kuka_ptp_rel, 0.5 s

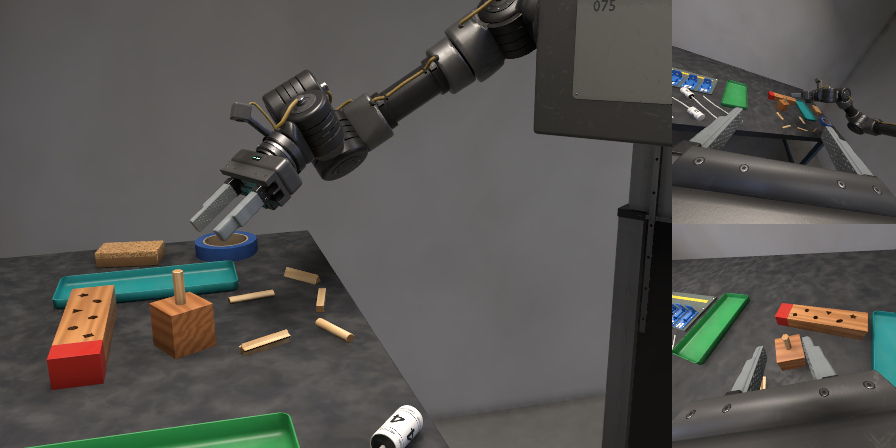R joints 43 38 -30 104 -52 -65 93, 688 -321 154, 84 -8 -54, -9 -100 1, 50. L joints 23 72 -21 144 -23 -9 -85, 445 203 304, 59 -80 -14, -77 -60 19, 110. Torso joints 759. Camera 1239 460 418, -68 -68 -27, -70 71 -3

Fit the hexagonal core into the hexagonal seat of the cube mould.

R: PTP_REL {A1 -0.56, A2 0.72, A3 0.18, A4 1.96, A5 1.04, A6 -0.52, A7 -0.10}
L: PTP_REL {A1 -0.04, A2 0.05, A3 0.03, A4 0.08, A5 0.04, A6 -0.04, A7 0.01}
